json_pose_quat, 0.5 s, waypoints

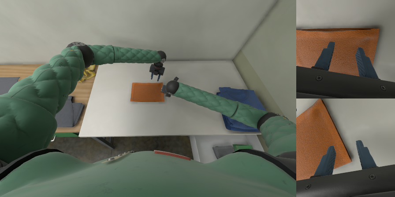R 660 -151 903, 44 1 -90, -24 -96 -13, 42. L 802 -60 904, -9 13 -99, -28 -96 -10, 44. Base. Head 0 58. Camera 135 -3 1674, 52 0 -85, 0 -100 0
{"right": {"position": [0.660, -0.151, 0.903], "rotation": [0.035, -0.965, 0.135, -0.222], "gripper": 0.042}, "left": {"position": [0.802, -0.060, 0.904], "rotation": [0.057, -0.987, 0.138, 0.052], "gripper": 0.044}, "base": [0.000, 0.000, 0.000], "head": [0.001, 1.013]}

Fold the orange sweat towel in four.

{"right": {"position": [0.641, -0.124, 0.879], "rotation": [0.058, -0.964, 0.019, -0.258], "gripper": 0.046}, "left": {"position": [0.794, -0.120, 0.878], "rotation": [0.065, -0.997, 0.000, 0.042], "gripper": 0.047}, "head": [0.002, 1.013]}
